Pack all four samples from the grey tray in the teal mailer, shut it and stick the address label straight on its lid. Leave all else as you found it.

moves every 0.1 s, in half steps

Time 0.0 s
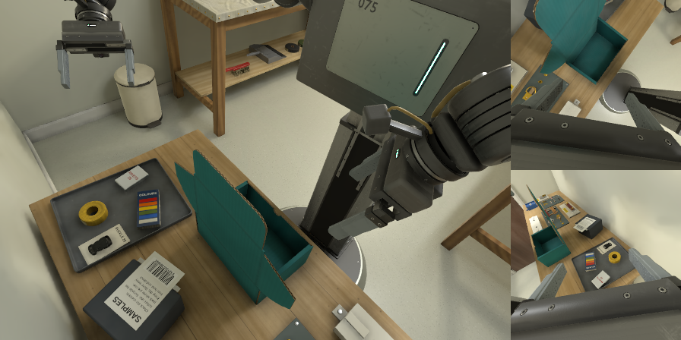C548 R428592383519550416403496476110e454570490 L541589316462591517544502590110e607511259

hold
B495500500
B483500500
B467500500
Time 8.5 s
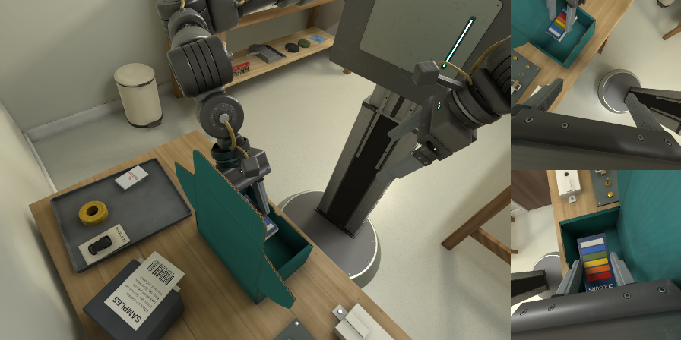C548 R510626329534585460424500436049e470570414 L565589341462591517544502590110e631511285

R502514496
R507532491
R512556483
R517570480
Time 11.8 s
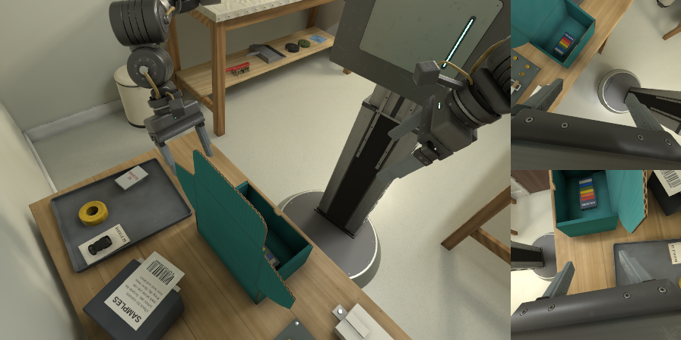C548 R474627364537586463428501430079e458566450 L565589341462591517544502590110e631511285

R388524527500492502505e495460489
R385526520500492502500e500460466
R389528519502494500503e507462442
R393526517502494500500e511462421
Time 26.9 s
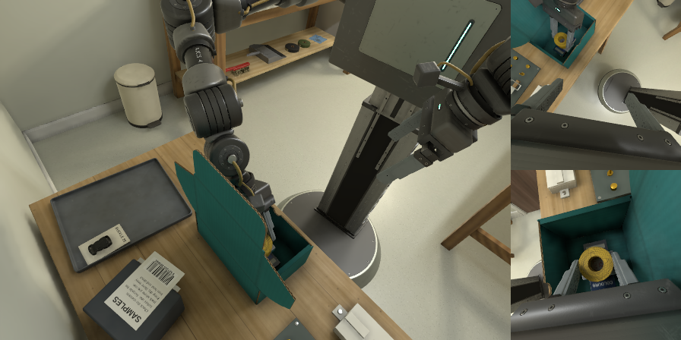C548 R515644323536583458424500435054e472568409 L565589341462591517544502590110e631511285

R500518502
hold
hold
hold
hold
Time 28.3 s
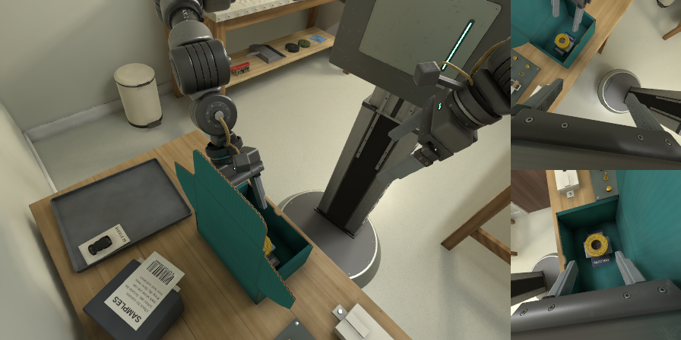C548 R506628335535584457422500437067e464558422 L565589341462591517544502590110e631511285

R436486593500506500495
R436496595500506500500
R434496595500508498497
R436494595500508498500e483488609
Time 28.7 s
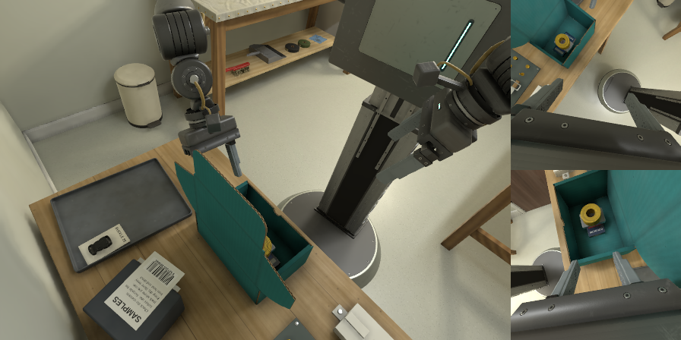C548 R493626354532583455419500441059e458557445 L565589341462591517544502590110e631511285

R436494595500506500496e491484608
R434494593500508500500
R431496588500512500496
R422502565502522500500
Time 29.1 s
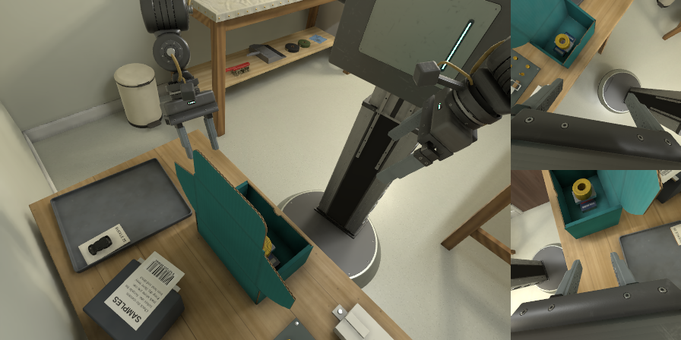C548 R479625373529583453416499446051e457555466 L565589341462591517544502590110e631511285

R415504536502536500497
R419508490500546500500
R429512453500552500500
R438516426500556500500
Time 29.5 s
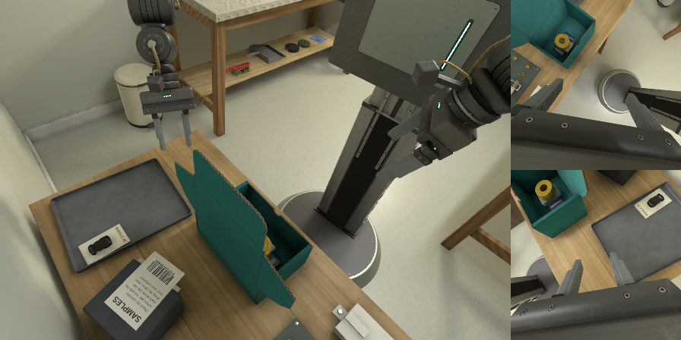C548 R463626374515583447404500473048e457556471 L565589341462591517544502590110e631511285

R444516415500558500495
R446516411500558502500e498512417
R446516411500558502497e501508405
R446516411500558502500e506506402
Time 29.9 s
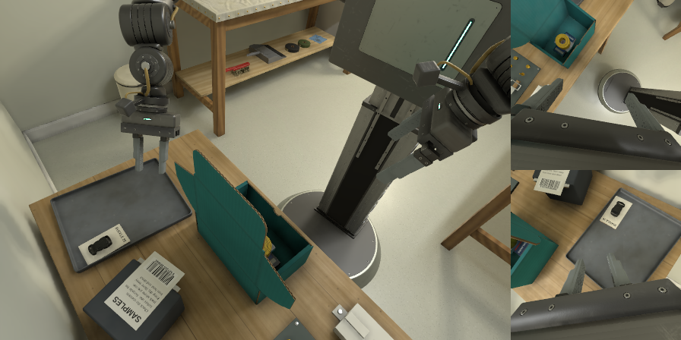C548 R451630357493583445401500513040e457559455 L565589341462591517544502590110e631511285

R446516411500558502500
R446514411500558502500
R448516415500556502495
R449514417498556502500
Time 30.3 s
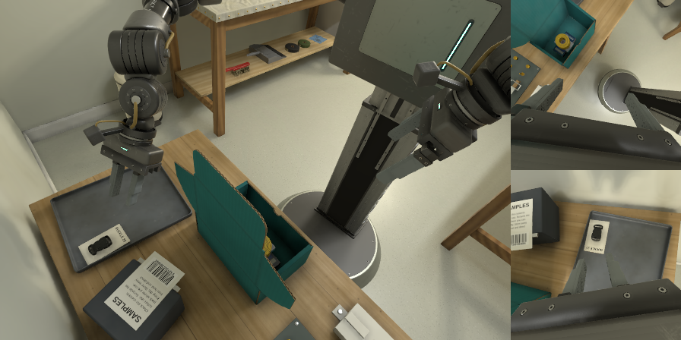C548 R440633340472583452414500550035e460561433 L565589341462591517544502590110e631511285

R453512422498554502500
R463510437500544502500
R475508455500530502500
R489504476500516502500
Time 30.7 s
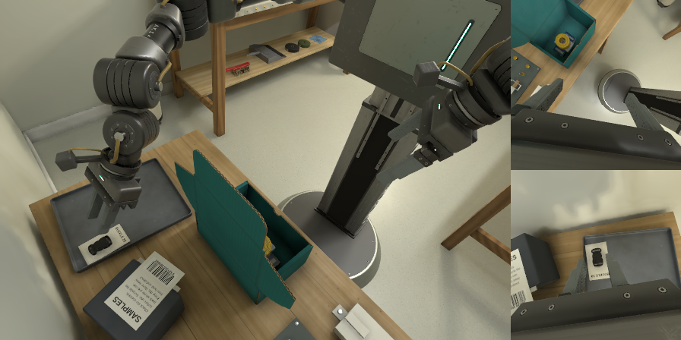C548 R432636328460583462431500573035e469564413 L565589341462591517544502590110e631511285

hold
hold
R500498500500500500500
hold
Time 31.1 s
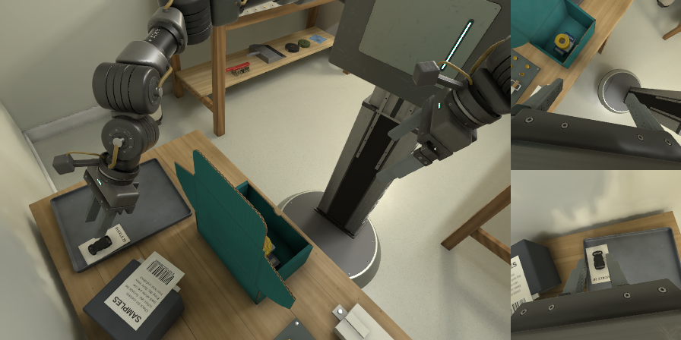C548 R431636326458583464435500576035e470564411 L565589341462591517544502590110e631511285

hold
R497520496
R491540493500500500503
R489556493
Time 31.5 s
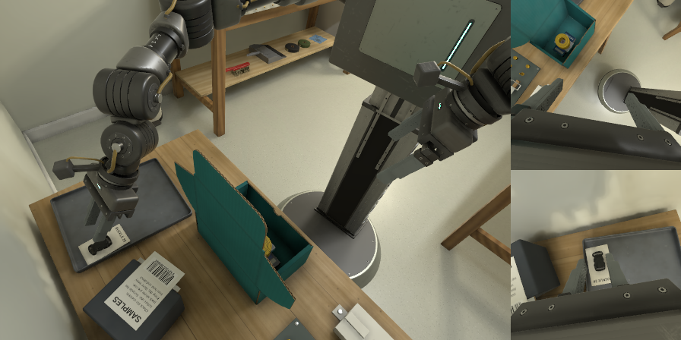C548 R431640325458583464435500576037e472566409 L565589341462591517544502590110e631511285

R489556493
R494552497500498500500
R498538498
R500522502
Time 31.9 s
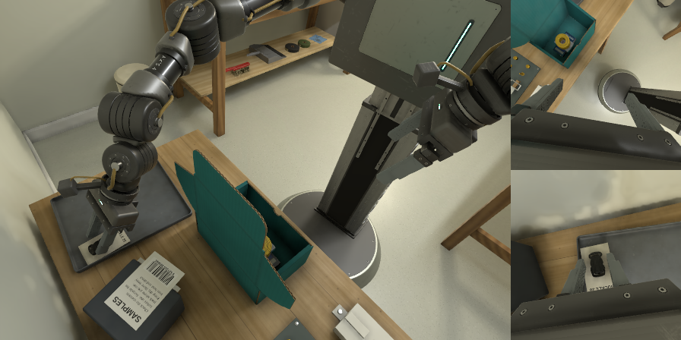C548 R429650324458583464434500575038e475572406 L565589341462591517544502590110e631511285

hold
hold
R500498500500500500485
hold
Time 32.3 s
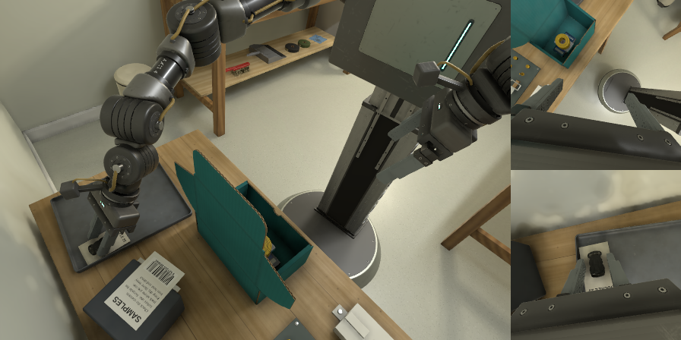C548 R429651324458583464434500575038e475573406 L565589341462591517544502590110e631511285

hold
R500500500
hold
hold
R500500500500500500492
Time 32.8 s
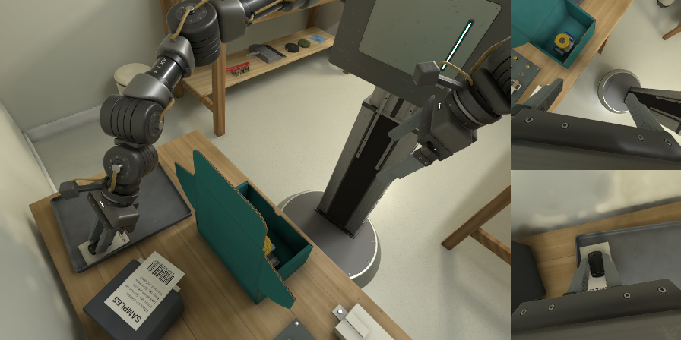C548 R429651324458583464434500575025e475573406 L565589341462591517544502590110e631511285

hold
hold
R500500500500500500504
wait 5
R500480500
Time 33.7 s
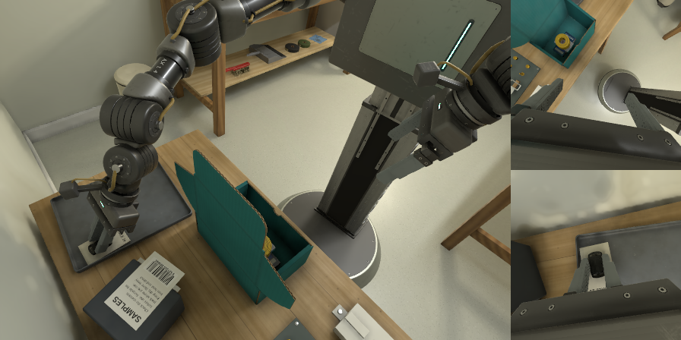C548 R429651324458583463434500575023e475573406 L565589341462591517544502590110e631511285

R504458502
R512432516500492500500
R524422531500480500500
R542436555500462500500
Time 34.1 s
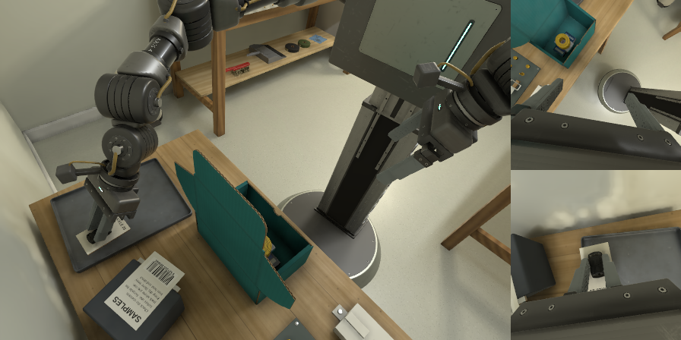C548 R431639327460583461430500571023e469566413 L565589341462591517544502590110e631511285

R559460576500448498500
R570478587500442498500
R574482589500440498500
R576482590500440498500
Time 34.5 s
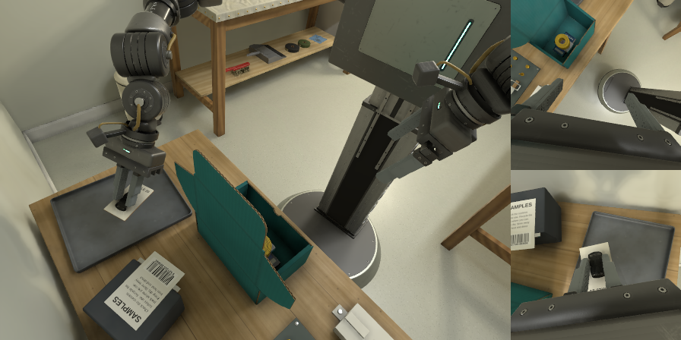C548 R444633343477583449409499541023e459561438 L565589341462591517544502590110e631511285

R576480590500440498500e482482613
R576480592500440498500e489480607
R576482592500440498500e495478594
R578484586500440498500
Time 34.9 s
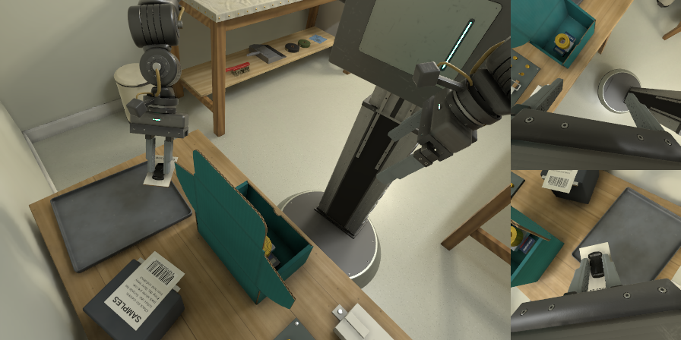C548 R459629361499583444400499501023e457558460 L565590341462591517544502590110e631512285

R580482572500440498500
R588484537500444500500
R597488499500448500500
R596494455500458500500
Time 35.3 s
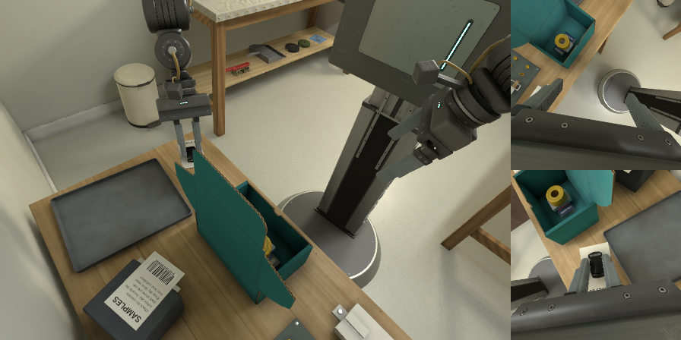C548 R477626370520583448407499463023e457556466 L565589342462591517544502590110e631511285

R584498423502470498500
R576500406502478498500
R570502404500484500500
R570502404498484500500e520502386
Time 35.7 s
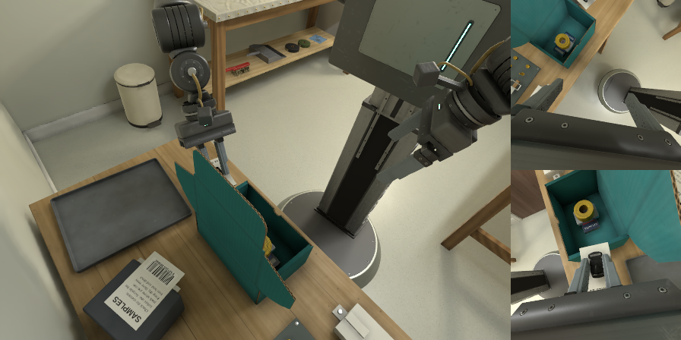C548 R493626352529583453415500447023e458557444 L565589341462591517544502590110e631511285

R569502408498484500500e526496386
R567500409500484500500e533498391
R560502419500486500500e534502401
R548500435498490500500
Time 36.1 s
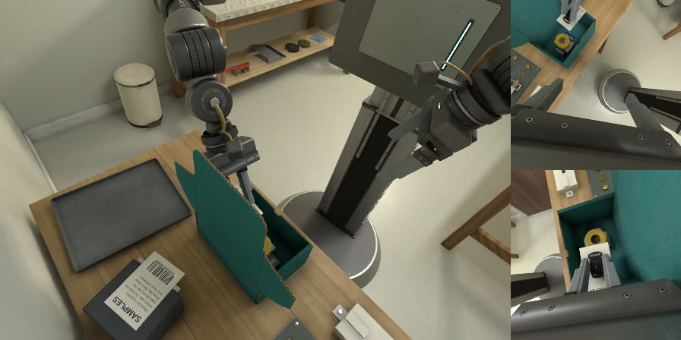C548 R506626334535583457421501438023e464556422 L565589341462591517544502590110e631511285

R532500455498492502500
R517496480
R505498495
hold
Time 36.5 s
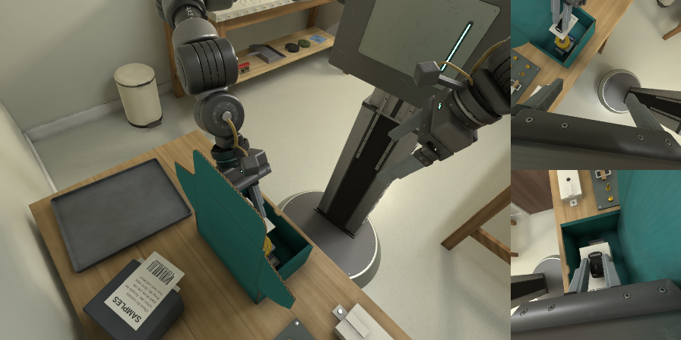C548 R511626328536583457424500436023e467556416 L565589341462591517544502590110e632512285

hold
hold
R505512493 Le494492497
R512524485
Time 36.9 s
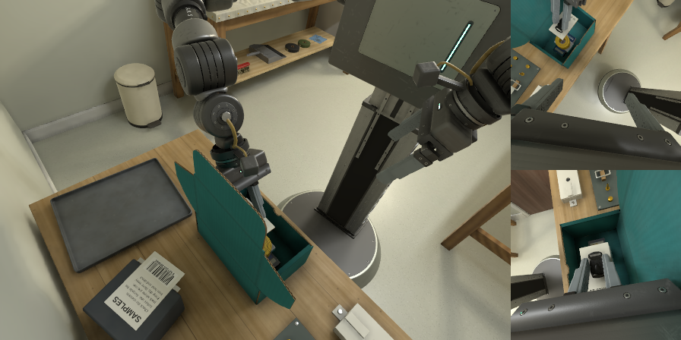C548 R511627328536583457424500436023e467557415 L565589341462591517544502590110e631511285

R519536478
R519544474
R513540479
R507536489
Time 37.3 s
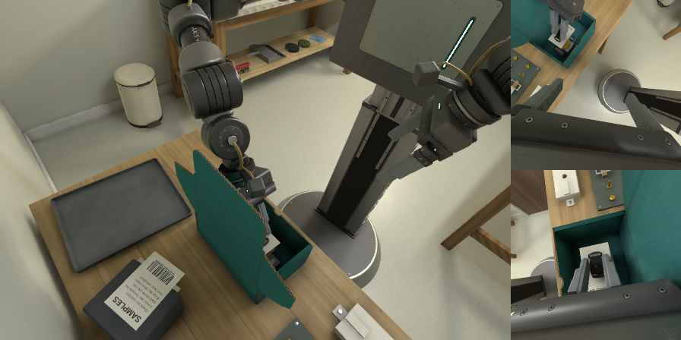C548 R514635323536583458424500435023e471561410 L565589341462591517544502590110e631511285

R504530497
R502524500500500498518
R500514502
R500504500500500500500
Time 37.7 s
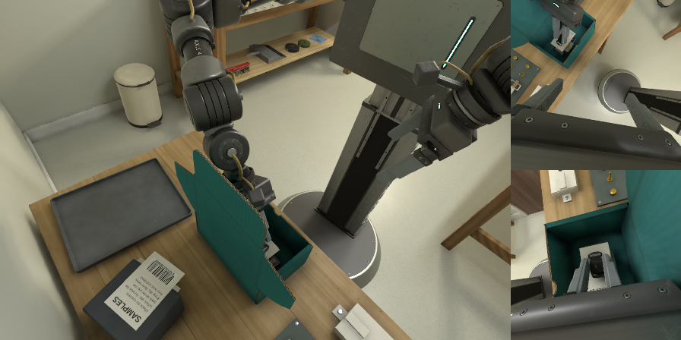C548 R514640323536583458424501436030e472565409 L565589341462591517544502590110e631511285

R500500500
hold
hold
R498482504 L490502487498502498495
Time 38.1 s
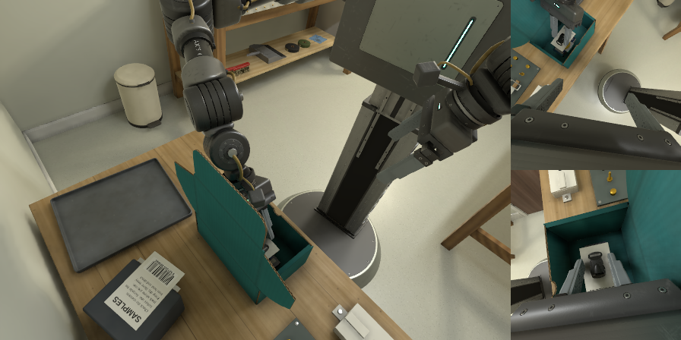C548 R515640323536583457424500436041e472565409 L565589341462591517545502590110e631511285

R493462509 L477504471498506496484
R479442526 L460508451497512494500
R465434542 L447512435495514491483
R453426555504500502500 L439514424493516491500e470512500
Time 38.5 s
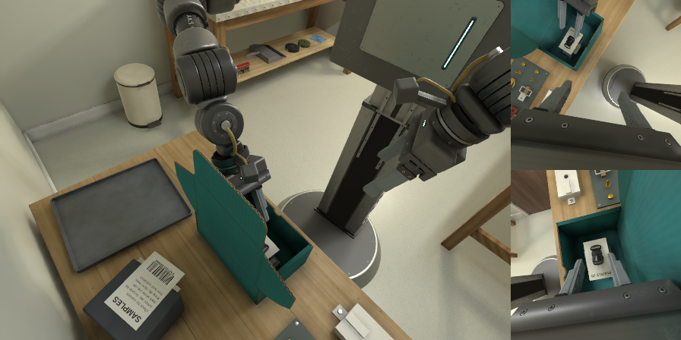C548 R511630327536583457423500436041e468558415 L558591332467593517551502586082e629514284

R446426562509500507496 L435514422491518491488
R442428564515500512500 L435512420491518491500
R440430563520500515494 L435514418491518491488
R438430561522500517500 L436514416493516491500
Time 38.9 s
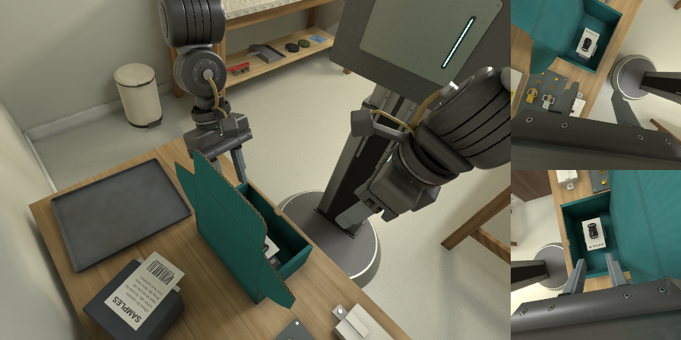C548 R498613342528590466423500436035e463545424 L543594314477596516563502578058e619516285

R434430561524500519497 L434514416493516491488
R429432558526500521500 L433514417491518489500
R424438547526500521500e523410495 L433514419491518489490
R422456515522500519500e536414470 L437512424491516491500
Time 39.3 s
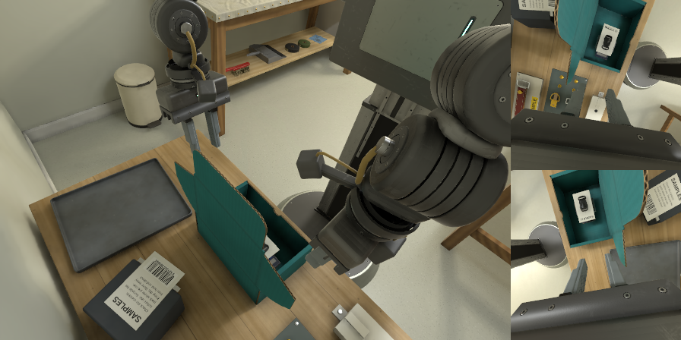C548 R483601352516597481423500436032e465528426 L530597297486598514572500570036e603516292

R422474483518500514500e545434445 L442512429493514493496
R437488468513498510500 L457508442493512495500
R457496473509500507500 L471506460495508495500
R480500485 L484502482
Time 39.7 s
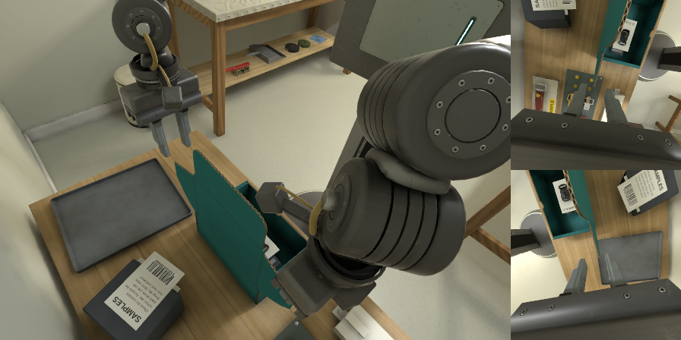C548 R472598347510599490423501436032e472519416 L522599287491599511577499564032e588518302

R494500497
L502498502
hold
hold
